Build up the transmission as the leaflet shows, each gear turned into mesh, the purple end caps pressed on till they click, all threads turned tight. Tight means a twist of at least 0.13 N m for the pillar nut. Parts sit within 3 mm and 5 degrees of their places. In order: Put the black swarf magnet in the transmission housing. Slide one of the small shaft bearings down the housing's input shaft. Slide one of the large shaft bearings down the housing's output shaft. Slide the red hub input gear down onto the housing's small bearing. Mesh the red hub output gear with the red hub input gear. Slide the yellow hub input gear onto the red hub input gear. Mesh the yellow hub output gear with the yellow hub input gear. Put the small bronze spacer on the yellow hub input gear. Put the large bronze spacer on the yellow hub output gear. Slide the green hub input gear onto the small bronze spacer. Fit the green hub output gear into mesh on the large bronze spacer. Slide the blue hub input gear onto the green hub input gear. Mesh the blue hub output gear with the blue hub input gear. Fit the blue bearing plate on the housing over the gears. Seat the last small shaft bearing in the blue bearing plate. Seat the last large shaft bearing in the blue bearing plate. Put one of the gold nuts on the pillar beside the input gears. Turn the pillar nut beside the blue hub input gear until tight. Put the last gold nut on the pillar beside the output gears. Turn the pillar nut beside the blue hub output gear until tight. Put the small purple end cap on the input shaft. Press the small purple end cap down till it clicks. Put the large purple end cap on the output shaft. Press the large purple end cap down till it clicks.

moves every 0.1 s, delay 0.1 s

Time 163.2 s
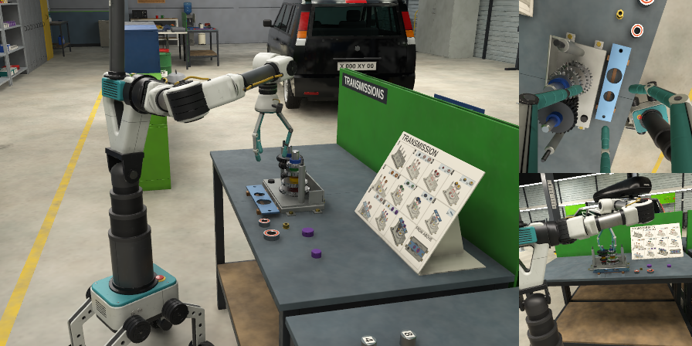C518 R507623666500600500400500503093t500447700i546526700m454526700e450563599

R481559497500484500500e483502494
R489553498500491500500e492504497
R494542499
R497527500500498500500
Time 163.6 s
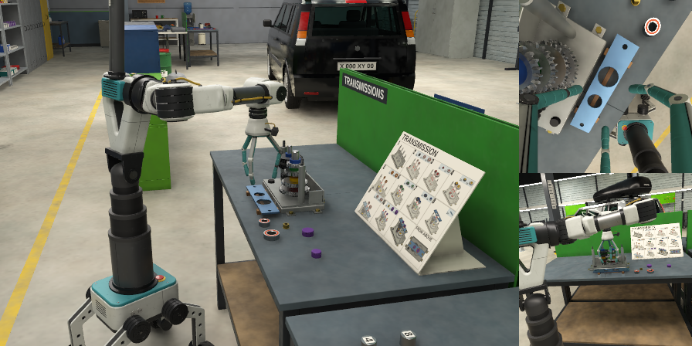C518 R500642665500600500402500480093t500447700i546526700m454526700e444563596

R498514500
hold
hold
hold
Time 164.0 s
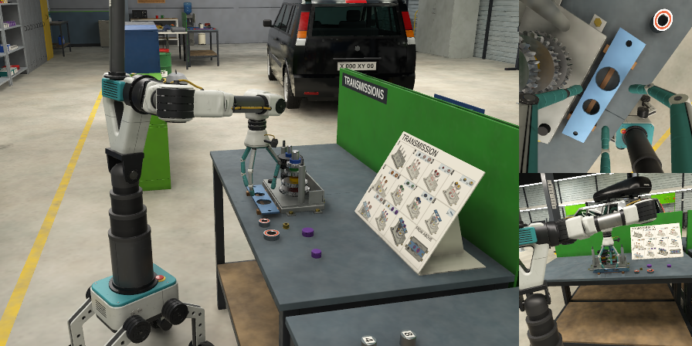C518 R500650665500600500402500479093t500447700i546526700m454526700e444563597

hold
R499510501
R499521501
R499528501
R500526501
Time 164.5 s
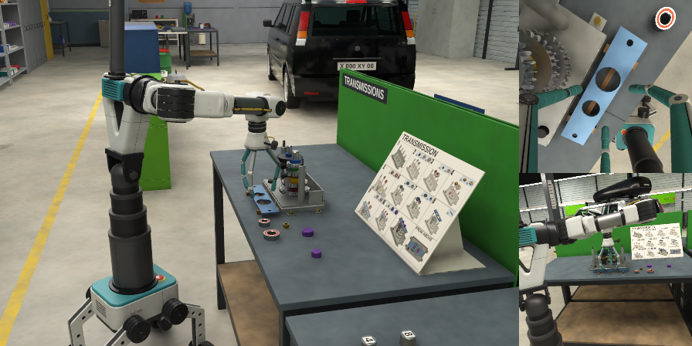C518 R500652665500600500402500479093t500447700i546526700m454526700e445563597

R499517501
hold
Rt500506501i495497500m505498500
Rt500512501i490495500m510495500
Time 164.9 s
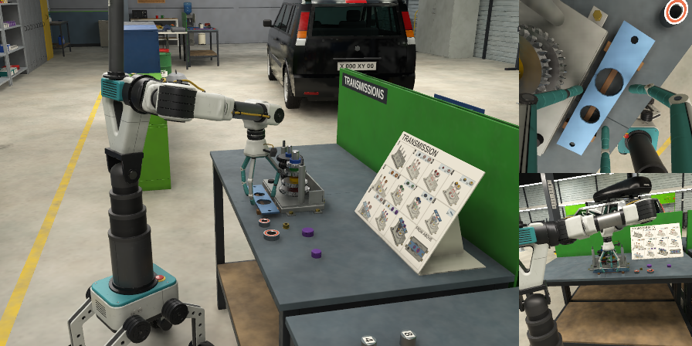C518 R500657665503600500402503479092t500448699i546526700m454526700e445563597

Rt500513501i490494500m510494500
R498507500t500512501i490494500m510494500
Rt500512501i496497500m504497500
Ri496497500m504497500
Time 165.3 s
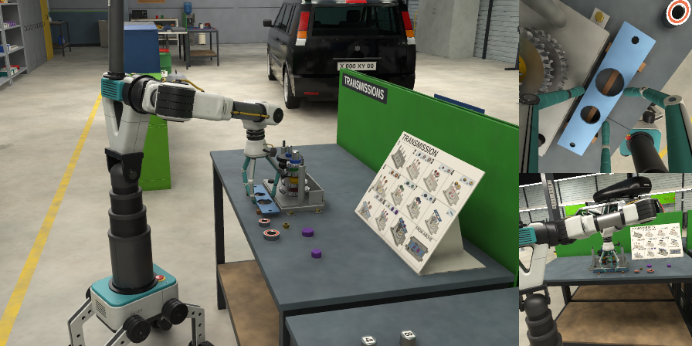C518 R501657665504600501402504479072t500452699i534520700m466520700e445563597

Rt500512500i496498500m503498500
Rt500512500
hold
Rt500504500i494496499m506495499
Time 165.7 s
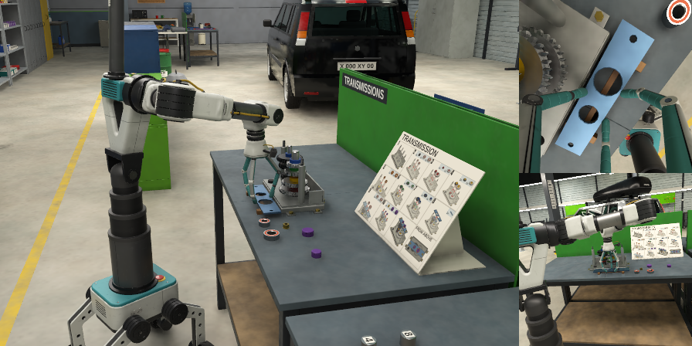C518 R501658665504600501402504479064t500458699i531519700m468519700e445563597

Rt500512499i484490496m517490496
Rt500521496i475485492m525485492
Rt500523496i478485492m522485492
Ri485486494m514487494
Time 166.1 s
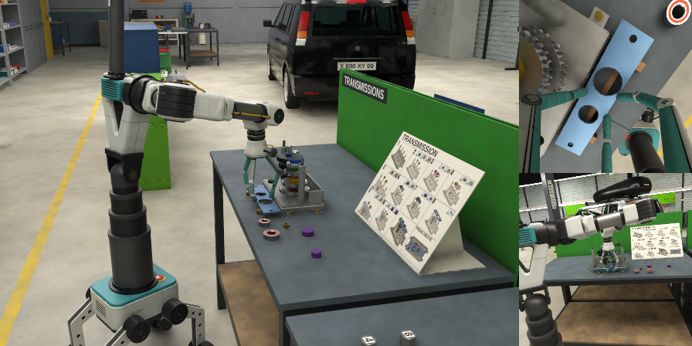C518 R500658665503600500402503479048t500457699i519516697m481516697e445563597

Rt500521497i492488497m508488497
Rt500518498i498490499m502490499
Rt500514499i502492500m498493500
Rt500512500i505494501m495494501
R497503500t500509500i509497502m492497502
R497493500t500507500i510497502m490497502e502503500
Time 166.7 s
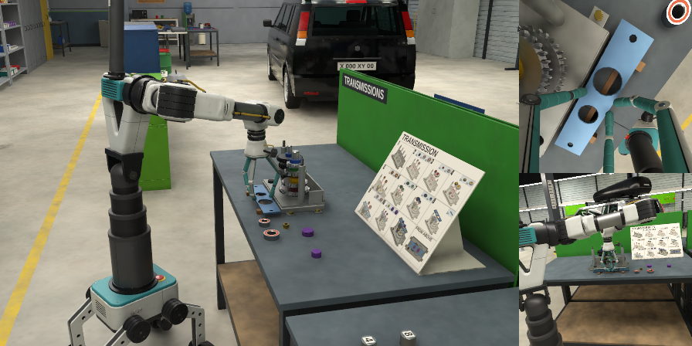C518 R500658665503600500402503479043t500457698i513516696m487516696e445563597

R498478501i508498501m492498501e499503499
R501458502t500512499i499495499m501495499e498502499
R504440504500500501500t500520497i487490496m513490496e499499500
R507432506t500501501i508505502m492505502e504499501
